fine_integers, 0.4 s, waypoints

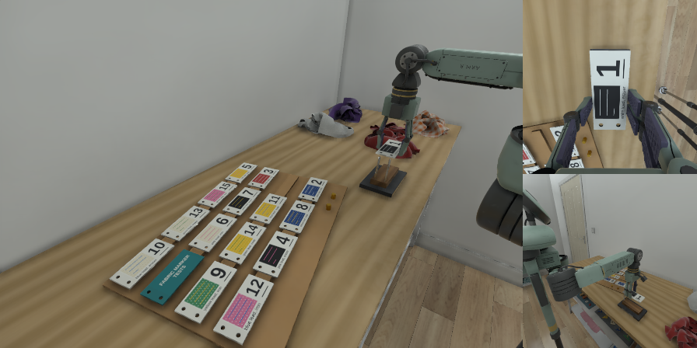R 541 -346 134, 0 -1 -100, -100 -8 0, 55. Base. Camera 296 500 479, 59 -64 -49, -73 -68 0
54065,-34629,13413,23051,-21266,109,5507,0,0,0

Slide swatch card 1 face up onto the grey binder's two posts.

54035,-34336,10447,23071,-21298,58,4654,0,-4,0
